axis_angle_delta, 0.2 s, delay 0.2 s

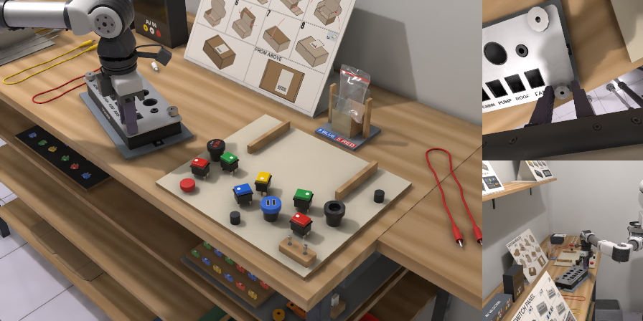R 579 43 67, -1 1 -100, -37 -93 0, 28. Base. Camera -36 -823 736, 59 54 -60, 66 -75 -4

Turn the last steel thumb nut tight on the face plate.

position: 0.0 0.1 0.2; rotation: 0.02 -0.01 1.00 54.5
base: 0.0 0.0 0.0
